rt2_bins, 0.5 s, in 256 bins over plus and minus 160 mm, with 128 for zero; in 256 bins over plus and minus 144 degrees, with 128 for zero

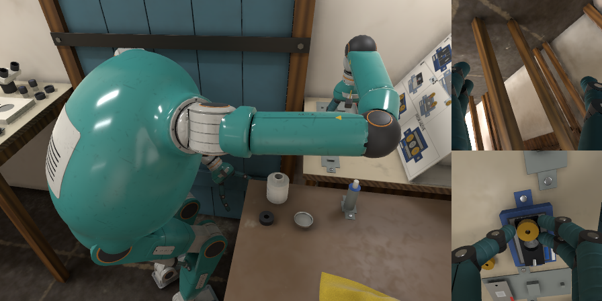R 547 -243 807, 1 1 -100, -63 78 0, 26, tips 0 -22 146, 12 21 146, -12 21 147. L 310 -29 458, 32 -62 -72, 92 2 40, 126, tips 0 75 145, 12 -74 147, -12 -74 147. Base. Camera -152 -727 1353, 39 67 -63, 84 -53 -5

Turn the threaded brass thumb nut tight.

0 128 130 128 127 128 181 202 128 128 128 128 128 128 128 128 128 128 128 128 128 128 128 0 128 128 128 128 128 128 128 128 128 128 128 128
